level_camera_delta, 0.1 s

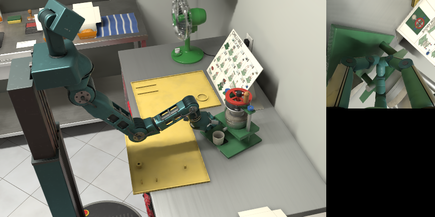R 206 1294 1416, 71 56 42, 48 -83 28, 0, tips 0 -11 148, 2 1 146, -7 4 143. Base. Camera 1356, -3 64 77, 100 4 0

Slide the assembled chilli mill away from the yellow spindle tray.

R531490516502505496507t500493503i504502504m493504507
